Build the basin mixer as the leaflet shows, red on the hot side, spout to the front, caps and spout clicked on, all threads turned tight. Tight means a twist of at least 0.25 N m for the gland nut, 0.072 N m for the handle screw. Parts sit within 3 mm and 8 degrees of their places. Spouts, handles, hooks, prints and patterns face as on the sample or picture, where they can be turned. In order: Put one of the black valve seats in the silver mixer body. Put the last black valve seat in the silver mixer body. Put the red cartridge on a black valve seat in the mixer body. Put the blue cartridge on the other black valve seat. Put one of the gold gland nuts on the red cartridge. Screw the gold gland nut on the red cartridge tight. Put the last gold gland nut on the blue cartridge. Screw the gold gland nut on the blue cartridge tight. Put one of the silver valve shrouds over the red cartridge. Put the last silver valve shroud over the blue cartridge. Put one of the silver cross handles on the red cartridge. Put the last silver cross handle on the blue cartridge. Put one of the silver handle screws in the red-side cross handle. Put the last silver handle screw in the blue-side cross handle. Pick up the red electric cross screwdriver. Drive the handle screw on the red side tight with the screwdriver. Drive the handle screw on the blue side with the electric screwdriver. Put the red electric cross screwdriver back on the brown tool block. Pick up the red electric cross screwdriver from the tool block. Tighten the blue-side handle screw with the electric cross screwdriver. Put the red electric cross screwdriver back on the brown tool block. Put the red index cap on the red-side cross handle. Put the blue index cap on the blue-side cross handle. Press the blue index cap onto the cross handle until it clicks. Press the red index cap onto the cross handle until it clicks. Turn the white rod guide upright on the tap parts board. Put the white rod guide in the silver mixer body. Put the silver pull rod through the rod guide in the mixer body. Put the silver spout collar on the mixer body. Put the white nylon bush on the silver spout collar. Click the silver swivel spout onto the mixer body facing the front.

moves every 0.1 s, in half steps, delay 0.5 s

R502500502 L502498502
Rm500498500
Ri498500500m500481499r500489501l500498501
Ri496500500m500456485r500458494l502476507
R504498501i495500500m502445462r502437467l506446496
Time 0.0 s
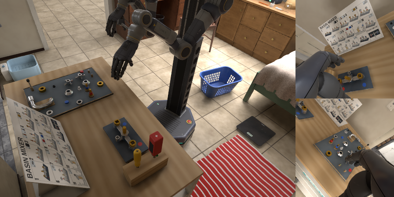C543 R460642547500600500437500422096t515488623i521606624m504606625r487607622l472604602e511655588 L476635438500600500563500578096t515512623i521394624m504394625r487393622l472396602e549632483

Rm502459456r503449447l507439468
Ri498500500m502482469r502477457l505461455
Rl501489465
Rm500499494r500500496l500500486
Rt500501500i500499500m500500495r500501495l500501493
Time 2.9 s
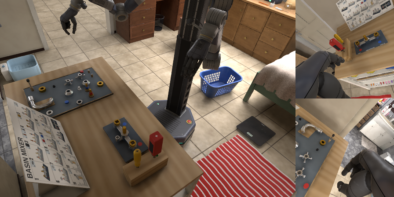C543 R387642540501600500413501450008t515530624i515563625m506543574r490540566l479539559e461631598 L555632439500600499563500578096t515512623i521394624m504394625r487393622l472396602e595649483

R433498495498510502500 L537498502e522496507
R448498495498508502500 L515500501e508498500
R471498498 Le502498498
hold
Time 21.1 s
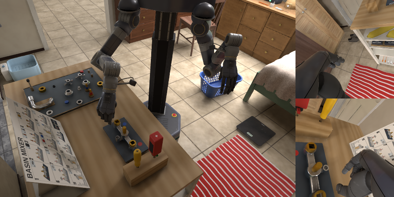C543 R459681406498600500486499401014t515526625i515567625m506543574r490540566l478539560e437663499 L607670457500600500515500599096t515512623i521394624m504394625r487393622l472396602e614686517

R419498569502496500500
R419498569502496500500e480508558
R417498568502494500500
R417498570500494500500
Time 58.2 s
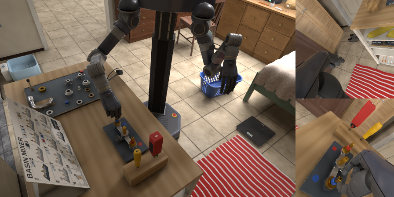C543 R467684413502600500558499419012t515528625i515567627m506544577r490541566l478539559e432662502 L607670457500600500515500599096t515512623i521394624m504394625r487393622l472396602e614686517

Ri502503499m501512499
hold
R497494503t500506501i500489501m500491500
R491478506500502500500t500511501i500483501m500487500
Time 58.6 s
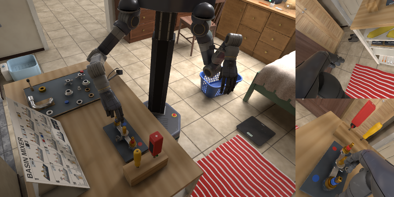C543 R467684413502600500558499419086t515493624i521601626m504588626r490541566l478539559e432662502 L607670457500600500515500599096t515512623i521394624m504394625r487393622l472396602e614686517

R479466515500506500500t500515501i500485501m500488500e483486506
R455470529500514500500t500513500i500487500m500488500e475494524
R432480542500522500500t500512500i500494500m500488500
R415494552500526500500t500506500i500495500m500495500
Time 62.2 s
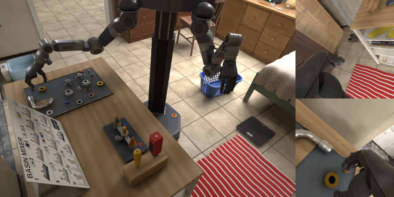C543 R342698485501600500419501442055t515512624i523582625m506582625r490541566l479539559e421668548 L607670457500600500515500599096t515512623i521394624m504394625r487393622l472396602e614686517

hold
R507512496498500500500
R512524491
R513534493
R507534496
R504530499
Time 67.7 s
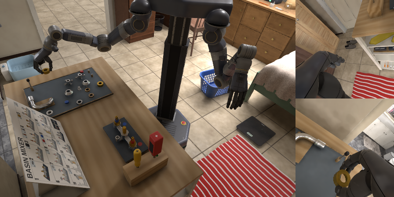C543 R357681499500600500409500458032t516522624i524569626m507569625r490543556l478542551e440663547 L609669423500600500533500594096t515512623i521394624m504394625r487393622l472396602e627686480

B531547451
B527541457
B522534464
B517526472
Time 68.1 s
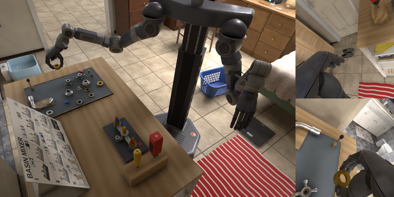C543 R371681510500600500403500475032t516522624i524569626m507569625r490543556l478542551e461663544 L605670391500600500550500587096t515512623i521394624m504394625r487393622l472396602e633686445

B511518481
B506510490
hold
hold
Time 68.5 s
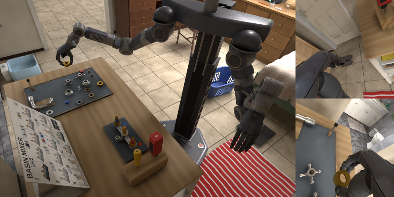C543 R382681517500600500401500488032t516522624i524569626m507569625r490543556l478542551e476663539 L599670367500600500561500579096t515512623i521394624m504394625r487393622l472396602e634686417

hold
hold
hold
hold
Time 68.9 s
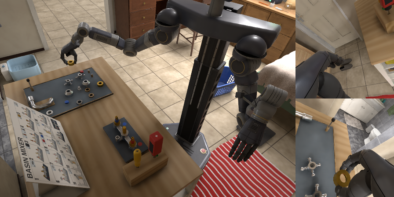C543 R385681519500600500400500492032t516522624i524569626m507569625r490543556l478542551e480663537 L596670361500600500564500577096t515512623i521394624m504394625r487393622l472396602e633686410

hold
hold
R502494502
R505480497500498500500
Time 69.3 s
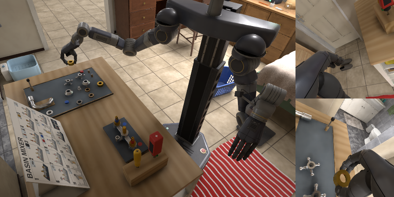C543 R385682519500600500400500492032t516522624i524569626m507569625r490543556l478542551e480663537 L596670362500600500564500577096t515512623i521394624m504394625r487393622l472396602e633686410

R513464487500494500500
R527462467500486500500
R543468447500480500500
R556478430500474500500
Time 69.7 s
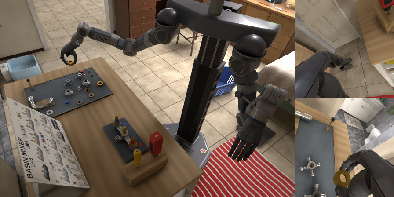C543 R385681519500600500400500492032t516522624i524569626m507569625r490543556l478542551e480662537 L596670362500600500564500577096t515512623i521394624m504394625r487393622l472396602e633686410

R564486420500470500500e513518495
R567490417500466500500t501522494m499490497e513518495
R569494417500464498500e510518490
R569494415500464498500e505516487
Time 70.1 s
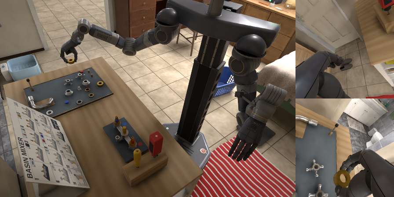C543 R390674512500600500402500483032t516522624i524569626m507569625r490543556l478542551e480662537 L596670362500600500564500577096t515512623i521394624m504394625r487393622l472396602e633686410

R567494415500464498500e503512485
R566494418500462498500e500510484
R564496420498462500500e498508482
R562496420498464500500
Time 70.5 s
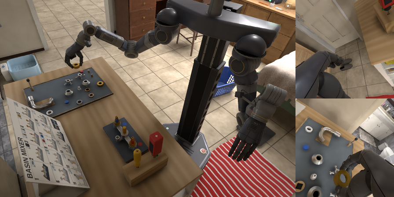C543 R404672494500600500409500459032t515522624i524569626m506570625r490543556l478542551e483667535 L596670362500600500564500577096t515512623i521394624m504394625r487393622l472396602e633686410

R562494422500462498500
R562494422500462498500
R561496425500464500500
R561496425500464500500e485496477
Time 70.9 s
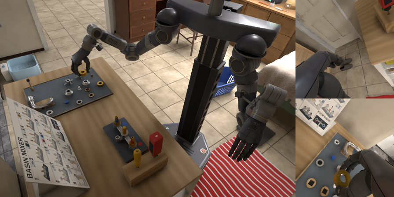C543 R418672476500600500424500435032t515522624i524569626m506570625r490543556l478542551e483669531 L596670362500600500564500577096t515512623i521394624m504394625r487393622l472396602e633686410

R561494425500462500500e480492476
R561494425498462500500e479490470
R561494425498464498500
R559494425500464500500
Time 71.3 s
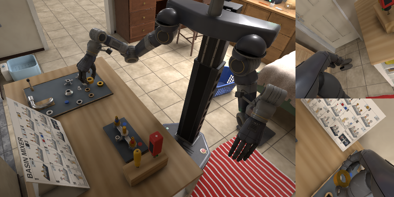C543 R429671461500600500442500419032t515522624i524569626m506570625r490543556l478542551e481670528 L596670362500600500564500577096t515512623i521394624m504394625r487393622l472396602e633686410

R561496425500464500500
R563496424500464500500
R561494423500464500500
R562494422498462498500e478478446
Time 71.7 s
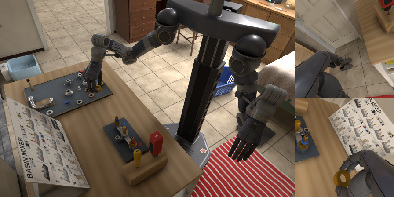C543 R444670442500600500470500405032t515522624i524569626m506570625r490543556l478542551e476668520 L596670362500600500564500577096t515512623i521394624m504394625r487393622l472396602e633686410

R564496420498462498500e481476443
R564496420500464500500e483476434
R566494418498464500500e488474427
R567494417498464500500
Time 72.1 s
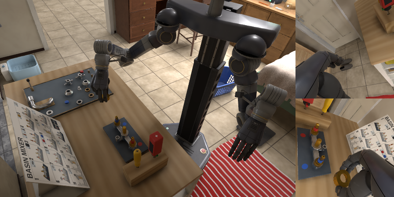C543 R457669425500600501497501400032t515522624i524569626m506570625r490543556l478542551e471665509 L596670362500600500564500577096t515512623i521394624m504394625r487393622l472396602e633686410

R567496417498466500500
R566500420500468500500
R562502422500470500500
R554512432498474500500
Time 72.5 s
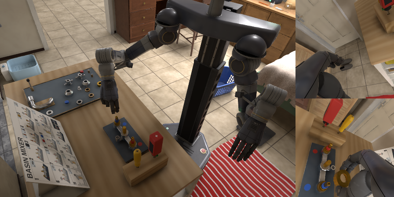C543 R469669409500600501522501402032t515522624i524569626m506570625r490543556l478542551e468661499 L596670362500600500564500577096t515512623i521394624m504394625r487393622l472396602e633686410

R544522449498480498500
R524528472498488498500e511498477
R510528490498494500500
R502518500
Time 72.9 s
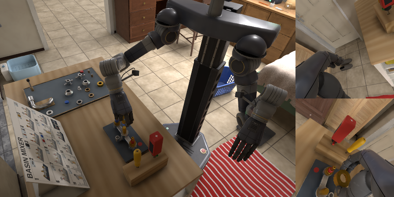C543 R485669388500600501549501413032t515522624i524569626m506570625r490543556l478542551e469653477 L596670361500600500564500577096t515512623i521394624m504394625r487393622l472396602e633686410

hold
hold
hold
hold
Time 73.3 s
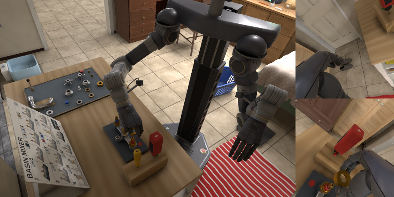C543 R491675380500600500558500418032t515522624i524569626m506570625r490543556l478542551e471653470 L596670361500600500564500577096t515512623i521394624m504394625r487393622l472396602e633686410

hold
R499498504t503521495i498488497
hold
R499498504
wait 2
R495506507
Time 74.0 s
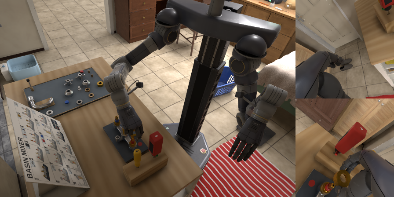C543 R491675380500600500558500418032t515522624i524569626m506570625r490543556l478542551e472653471 L596670361500600500564500577096t515512623i521394624m504394625r487393622l472396602e633686410

R492516510502500500500
R492524510
R495528507502500500500
R499524504t501521495
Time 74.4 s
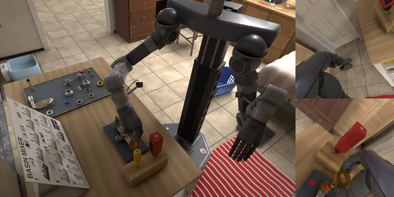C543 R491675380500600500558500418032t516522624i523569626m506569625r490543556l478542551e472654471 L596670361500600500564500577096t515512623i521394624m504394625r487393622l472396602e633686410

R500518502
R500508502
R500502502
hold
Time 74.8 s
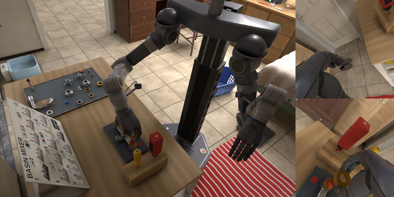C543 R489680382500600501558501418032t516522624i523569626m506569625r490543556l478542551e472656473 L596670362500600500564500577096t515512623i521394624m504394625r487393622l472396602e633686410

hold
R501500504502500500500
R501502504
R502508502
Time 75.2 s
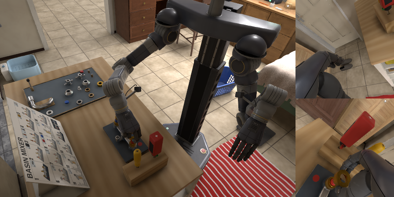C543 R489683382500600502558501418032t516522624i523569626m506569625r490543556l478542551e473657473 L596670361500600500564500577096t515512623i521394624m504394625r487393622l472396602e633686410

R500518502
R500526502
R500532502
R500534502
R501534504t500522495
R501528504
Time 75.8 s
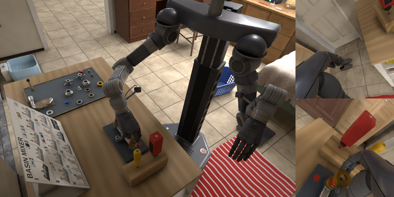C543 R489685382500600503558502418032t516522624i523569626m506569625r490543556l478542551e473658473 L596670361500600500564500577096t515512623i521394624m504394625r487393622l472396602e633686410

R501522504
R500510502
R500502502
Rt503522495
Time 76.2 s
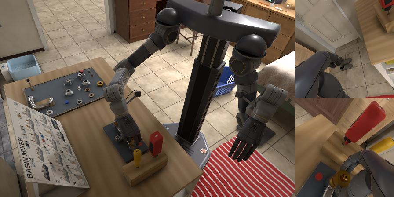C543 R489692382501600503558502418032t515522624i523569626m506569625r490543556l478542551e475661474 L596670361500600500564500577096t515512623i521394624m504394625r487393622l472396602e633686410

hold
R501500504500502500500
R501500504498520500500
R501500504497540503500e502520528
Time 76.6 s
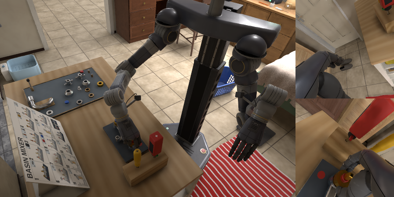C543 R489696382501600502558502418032t514522625i523569626m506569625r490543556l478542551e476663475 L596670362500600500564500577096t515512623i521394624m504394625r487393622l472396602e633686410

R499500504497566503500
R501502504498588500500t504522494
R501502504500602500500
R501500504500606500500
R501500504500606500500e531514466
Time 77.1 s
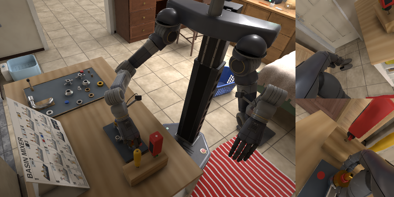C543 R489696382501600502553501415032t514522625i523568625m506569625r490543556l478542551e476664476 L596670361500600500564500577096t515512623i521394624m504394625r487393622l472396602e633686410

R500500502500602500500
R502500502500584502500
R503500503500564502500
R501500504500536500500t505521494i499488496m500488496
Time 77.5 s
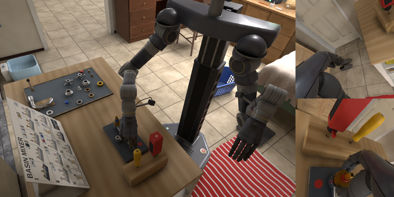C543 R489696382500600500486500401032t514523624i523569626m506570625r490543556l478542551e482672480 L596670362500600500564500577096t515512623i521394624m504394625r487393622l472396602e633686410

hold
hold
hold
Rt502516497i498491498m499491498
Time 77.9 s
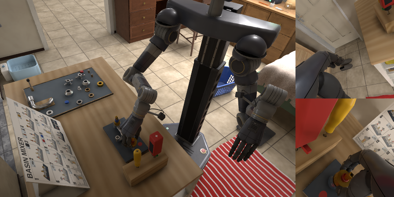C543 R489696382500600500427500431032t514523624i524569626m506570625r490543556l478542551e488672470 L596670361500600500564500577096t515512623i521394624m504394625r487393622l472396602e633686410

R502500502502496500500t500505499i499497499m500497499
R502500502500480500500t500499500i500501500m500501500
R503500503500462500500t500498500i501502500m500502500e483502526
R503500503500438500500t500497500i501503500m500503500
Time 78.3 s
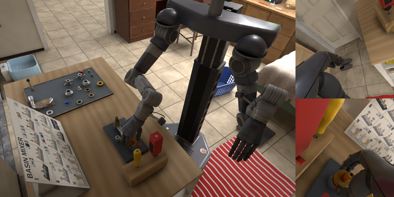C543 R489696382500600500421500439032t516523624i524569625m507570625r490543556l478542551e488672469 L596670362500600500564500577096t515512623i521394624m504394625r487393622l472396602e633686410

R500500502500418500500t500496500i500503500m500503500
R498498502500408498500t500497500
R498496502500402498500e461478529
R497498503500400498500r500499502l500498503
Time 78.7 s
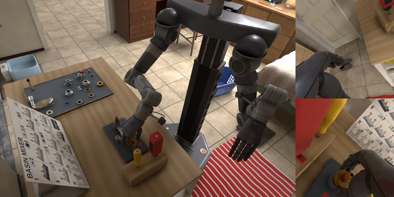C543 R489696382500600500427500431035t515521624i524571625m506571626r490543556l478542551e487672472 L596670361500600500564500577096t515512623i521394624m504394625r487393622l472396602e633686410

R497498503500402500500t500501500r500498506l500499503
R498496502498402498500r500499504l501498506
R500496502498400498500l501499503
R500498502500402498500r500500502l501498503
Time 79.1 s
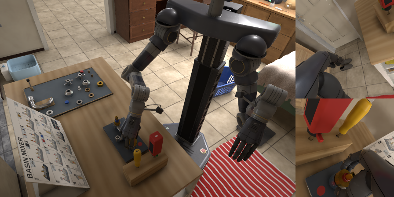C543 R490696382500600501471501404042t515518624i524574625m506575626r490543556l478542551e483672479 L596670362500600500564500577096t515512623i521394624m504394625r487393622l472396602e633686410

R500498500500406500500l501499503
R502496500498422498500r500500502
R502496502498442498500t500504500i499496500m500495500r500499504l500500502
R501498504500464500500t500505500i499495500m500494500
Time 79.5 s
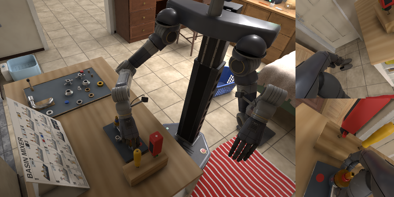C543 R489696382500600501543501410042t515518624i524575625m506575626r490541561l478541554e476665478 L596670362500600500564500577096t515512623i521394624m504394625r487393622l472396602e633686410

R501498504500480500500i500495500m500494500l500500501
R500498502500490500500t499499500i500496500m500494500
Rt499501499i500501500m500499499
Rt499510498i499497499m500496498r500500499l501500499
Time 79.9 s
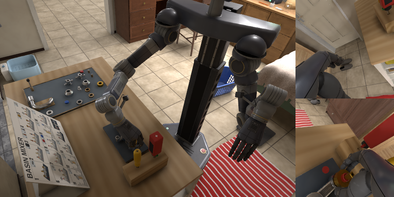C543 R489696382500600500590500457041t515518624i524575625m506575626r490541563l479539558e476654464 L596670361500600500564500577096t515512623i521394624m504394625r487393622l472396602e633686410

R499500504498504502500t501519496i499494498m500493497r500500497l501500497
R499500504498518500500t501517497i499493499e488508521
R500500502500538500500r500500497l501500497
R500500502500564500500r500500497l501501497
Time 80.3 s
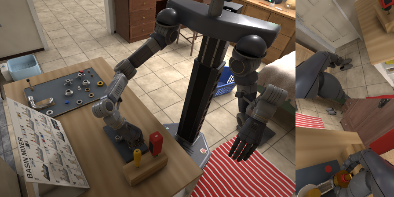C543 R489696382501600500597499475035t516520625i524570625m506570626r490540566l478539559e477650459 L596670362500600500564500577096t515512623i521394624m504394625r487393622l472396602e633686410

R501500504500586500500m500492497
R501500504500596500500t502517496i499493498m499491497r500500497l500500498
R500500502500600500500t502518496i499492498m499490497r500501497l500500498
R500500502500602500500t503520495i499491497m499489496l500500498
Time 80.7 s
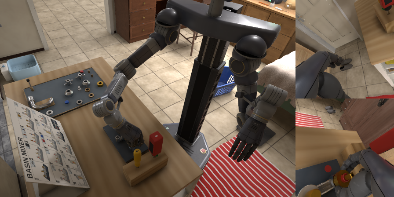C543 R489696382500600500595500470033t515522624i523570625m506570625r490540564l479539557e476651461 L596670361500600500564500577096t515512623i521394624m504394625r487393622l472396602e633686410

R500500502500602500500t503521495i499490498m500488496r500501498l500501498
R500500502500602500500r500501498e521526503
R501500504500602500500l500501499
R501500504500602502500r500501499l500501499
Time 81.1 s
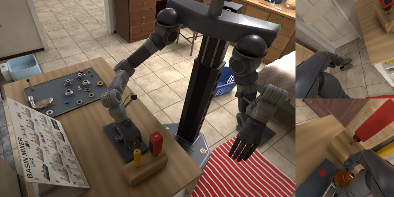C543 R489696382500600500555500417033t515522624i523569625m506570625r490540560l479539554e475664478 L596670362500600500564500577096t515512623i521394624m504394625r487393622l472396602e633686410

R500500502502598502500
R500500502502580500500e525492447
R501500504500560500500r499501499l500501500
R501500504502534502500
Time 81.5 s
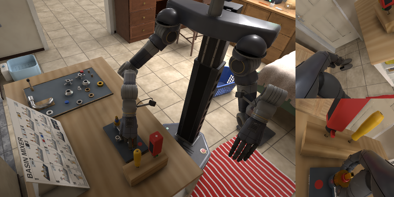C543 R489696382500600500483500402032t515522624i524569625m506570625r490541557l478540552e480671480 L596670361500600500564500577096t515512623i521394624m504394625r487393622l472396602e633686410

R501500504502512502500
hold
hold
Rt502510498i499495499m500494498
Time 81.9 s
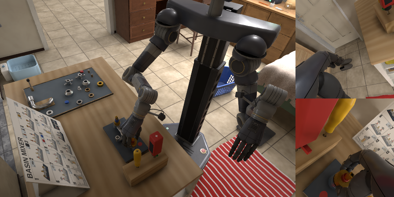C543 R489696382500600499427500432032t515523624i524569625m506570626r490542557l478541551e486671471 L596670361500600500564500577096t515512623i521394624m504394625r487393622l472396602e633686410

R501500504502494500500t499500500i500499500m500499500
R501500504502480500500t500498500i500501500m500501500
R501500504500460500500t500497500i500502500m500503500
R501500504500436498500t500497500i500504500m500504500
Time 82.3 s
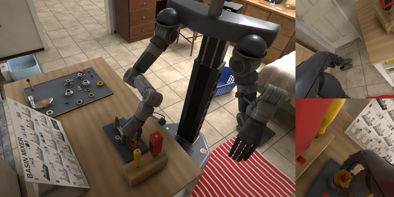C543 R489696382500600500420499439032t515523624i524570625m506570626r489543556l478542551e487671469 L596670361500600500564500577096t515512623i521394624m504394625r487393622l472396602e633686410

R501500504500416498500e468496548
R500498502500404500500m500502500
R498498502500400500500i500501500r500499502l500499501
R498498502500398498500r501497503l501498505
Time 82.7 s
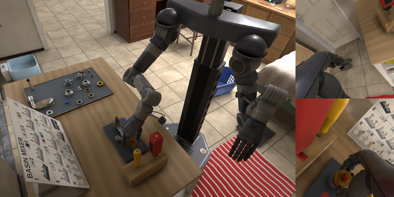C543 R489696382500600501427500431036t515520624i524572626m506572626r489543556l478542551e486671470 L596670361500600500564500577096t515512623i521394624m504394625r487393622l472396602e633686410

R498498502500398498500r500498506l500499503
R498496502500398498500r500499504l501499506
R498496500500398498500r500500503l501499504
R500498500498398498500r500500502
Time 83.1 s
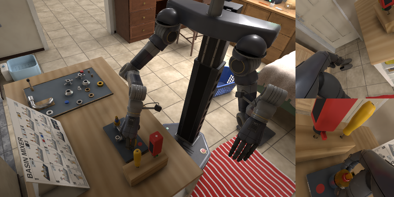C543 R490696382499600501492501400042t515518624i524575626m506576626r489542556l478542551e479669481 L596670362500600500564500577096t515512623i521394624m504394625r487393622l472396602e633686410

R500498502498402498500r500500502
R502496502498420498500r500500502l500500501
R502496502500440500500t500505500i500495500m500495500r500500503l500500501
R501498504500462500500i500494500m500494500
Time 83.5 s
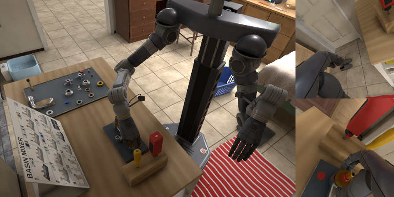C543 R489696382499600502563501422043t515518624i524575626m506576626r490540562l478540557e474660475 L596670362500600500564500577096t515512623i521394624m504394625r487393622l472396602e633686410

R499498504500478500500t500505500i500494500m500494500
Rt499500500i500494500m500494500
R500500502t500505499i499496499m500497499
Rt500514497i499493498m500494497r500501498l501500498
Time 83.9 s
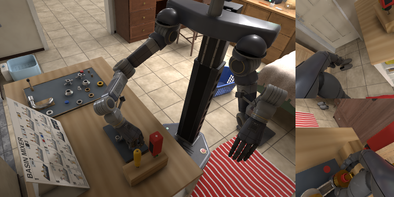C543 R489696382500600500596500472041t515519625i524574626m506575626r490540565l478539559e477651460 L596670361500600500564500577096t515512623i521394624m504394625r487393622l472396602e633686410

R498500502500504500500t501522494i498491497m500491496r500500497
R498500502498520500500t502523494i499490497m499490496r500500497l501500497e486508520
R500500502498540500500t502523494i499489497m499489496r500500497
R501500504500566500500i498488497r500500497l501500498
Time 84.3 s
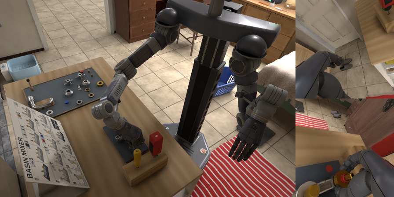C543 R489696382500600500598500482035t515520625i524569626m506570626r490540566l478539559e478648457 L596670361500600500564500577096t515512623i521394624m504394625r487393622l472396602e633686410

R500500502500588500500r500500497l500500498
R500500502500598502500r500500497l500500498
R499500504500602500500
R499500504500602500500r500501497l500501498e506538552
